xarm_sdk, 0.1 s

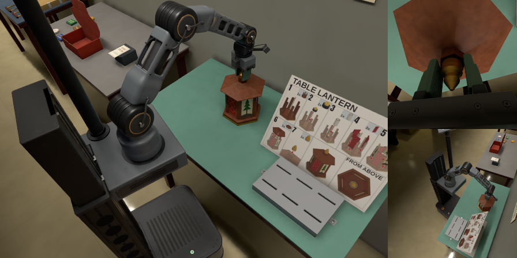R 571 101 1005, 0 -1 -100, -1 -100 1, 35. Base. Camera -14 -669 1754, 26 62 -74, 86 -49 -11
arm.set_servo_cartesian([570.9, 101.2, 1004.8, 179.7, 0.2, -0.7])
arm.set_gripper_position(313)
base.move(0.0, 0.0, 0.0)

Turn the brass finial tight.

arm.set_gripper_position(300)
